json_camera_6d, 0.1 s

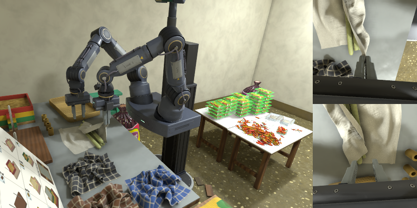R -401 61 1138, -7 92 39, -83 16 -54, 34. L -232 82 1022, -7 92 39, 83 -16 53, 2. Base. Camera 1390, 7 -92 -39
{"right": {"position": [-0.401, 0.061, 1.138], "rotation": [0.559, 0.364, -0.745, -0.826, 0.165, -0.539], "gripper": 0.034}, "left": {"position": [-0.232, 0.082, 1.022], "rotation": [-0.553, -0.363, 0.750, 0.830, -0.164, 0.533], "gripper": 0.002}, "base": [0.000, 0.000, 0.000]}

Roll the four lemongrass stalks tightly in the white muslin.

{"right": {"position": [-0.401, 0.061, 1.138], "rotation": [0.559, 0.364, -0.745, -0.826, 0.165, -0.539], "gripper": 0.034}, "left": {"position": [-0.218, 0.079, 1.034], "rotation": [-0.554, -0.364, 0.749, 0.830, -0.166, 0.533], "gripper": 0.003}, "base": [0.000, 0.000, 0.000]}
